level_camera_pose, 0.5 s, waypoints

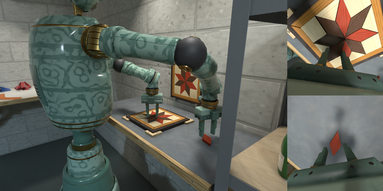R 272 374 724, 0 100 0, 94 0 34, 50. L 40 365 922, 0 100 0, 99 0 -17, 38. Base. Camera 1275, -1 26 96, 100 2 0
R568594431500600500594500534050 L510591480500600500599500483038 B500500500

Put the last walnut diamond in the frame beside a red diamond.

R568596431500600500594500534050 L510594480500600500599500484036
